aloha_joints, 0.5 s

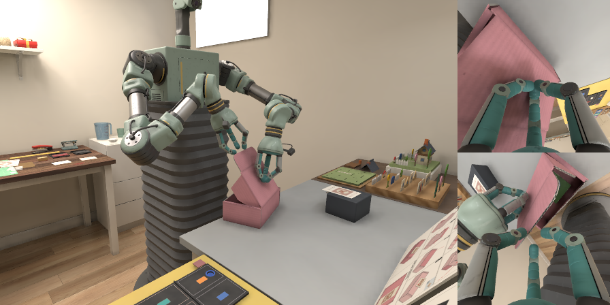R joints 41 24 -44 135 104 -132 -75, 390 -38 1039, 22 43 -88, -89 -28 -36, 28, tips 0 -22 147, 19 11 147, -19 11 147. L joints 60 23 -76 98 94 -92 -74, 480 5 933, 4 -30 -95, 99 14 0, 0, tips 0 9 143, 5 -4 143, -4 0 145. Torso joints 490. Base. Camera 1034 -722 1236, -69 69 -22, 70 71 1
[1.056, 0.394, -1.328, 1.703, 1.646, -1.611, -1.300, 0.00, 0.000, 0.009, 0.143, 0.005, -0.004, 0.143, -0.004, 0.000, 0.145, 0.710, 0.427, -0.763, 2.362, 1.819, -2.299, -1.312, 0.19, 0.000, -0.022, 0.147, 0.019, 0.011, 0.147, -0.019, 0.011, 0.147, 0.490, 0.000, 0.000, 0.000]

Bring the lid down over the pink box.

[1.056, 0.394, -1.328, 1.704, 1.645, -1.611, -1.299, 0.03, 0.000, 0.013, 0.145, 0.009, -0.008, 0.145, -0.003, -0.003, 0.145, 0.639, 0.390, -0.723, 2.286, 1.734, -2.278, -1.446, 0.20, 0.000, -0.023, 0.147, 0.019, 0.011, 0.147, -0.019, 0.011, 0.147, 0.490, 0.000, 0.000, 0.000]
